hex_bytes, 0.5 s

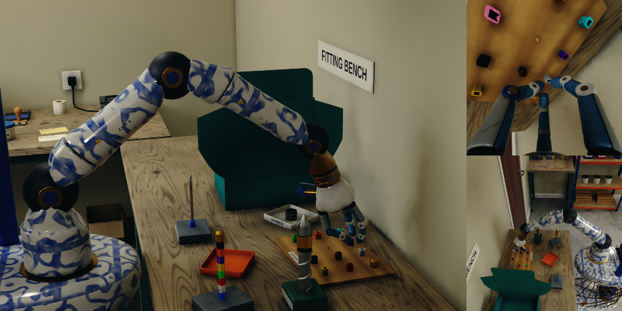R 246 643 1444, 36 93 10, 89 -38 25, 17, tips 0 -9 146, 18 10 146, -18 10 147. Base. Camera 1554, -1 30 96, 100 3 0

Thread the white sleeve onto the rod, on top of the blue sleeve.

7E8822839800800800E0F800800800800800800800800800800800800
